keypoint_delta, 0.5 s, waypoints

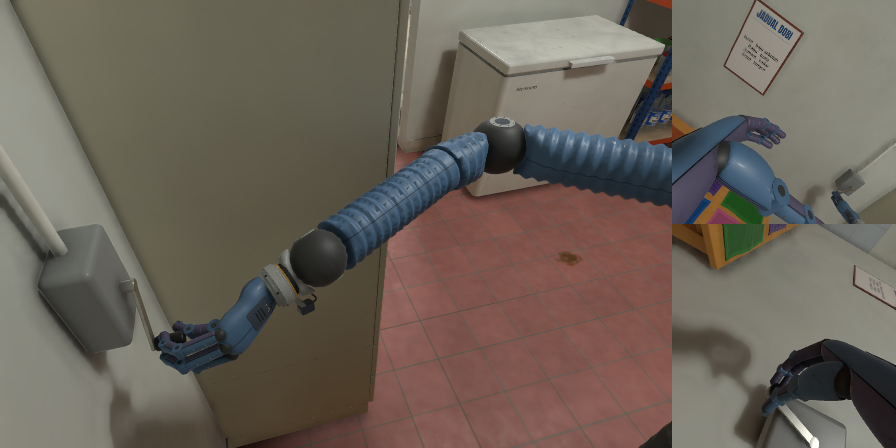R -238 534 341, -95 30 4, -7 -8 -99, 23, tips 14 21 145, 23 57 141, 6 62 142, -10 57 138. L 327 225 -61, -74 19 65, 66 -3 75, 116, tips 15 27 139, 23 -111 142, 6 -111 142, -11 -111 137. Camera 1662, -1 68 74, 100 2 0

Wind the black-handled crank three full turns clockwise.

R503413479523540387519500444t504547493i496481491m500487495r500501500 L500500499501499499501499499
